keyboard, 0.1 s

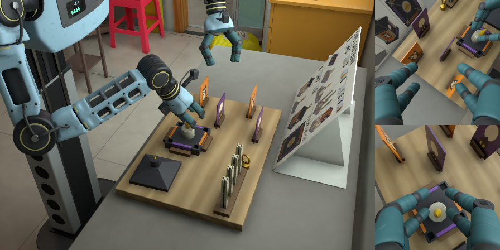R -7 689 905, 39 86 32, 63 0 -78, 24, tips 19 -20 131, 19 20 131, -19 22 131, -19 -21 131. L 88 600 1069, 12 87 -48, -97 0 -24, 60, tips 19 38 131, 19 -38 131, -19 -38 131, -19 38 131. Base. Camera 798, -2 62 78, 100 3 0

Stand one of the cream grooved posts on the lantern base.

R> r9
